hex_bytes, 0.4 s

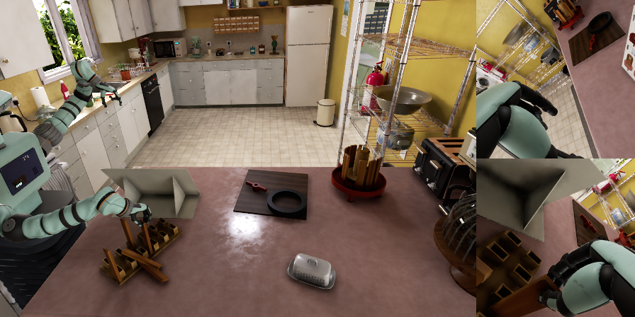R -398 718 796, 1 100 0, 63 -1 78, 5, tips 13 31 104, 19 50 105, 6 49 105. L -641 424 1334, 0 100 0, -98 0 -20, 39, tips 13 -4 105, 13 -75 105, 5 -36 62. Base. Camera 879, -3 50 87, 100 5 0

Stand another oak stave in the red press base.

7FE803767800800800FFF80080080080080080080080080080080080080080080084A800800800800800800800800800800800800
